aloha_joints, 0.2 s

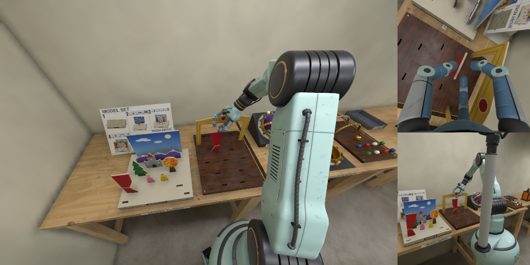R joints 31 28 94 37 68 -35, 494 -133 211, 16 53 -84, 97 -26 2, 29, tips 0 -23 147, 20 12 147, -20 11 146. Torso joints 319. Base. Camera 43 178 700, 65 -28 -70, -39 -92 0
[0.533, 0.491, 1.640, 0.654, 1.192, -0.603, 0.21, 0.000, -0.023, 0.147, 0.020, 0.012, 0.147, -0.020, 0.011, 0.146, 0.319, 0.000, 0.000, 0.000]

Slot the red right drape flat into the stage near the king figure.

[0.532, 0.509, 1.656, 0.663, 1.165, -0.625, 0.14, 0.000, -0.018, 0.147, 0.016, 0.009, 0.147, -0.016, 0.009, 0.146, 0.319, 0.000, 0.000, 0.000]
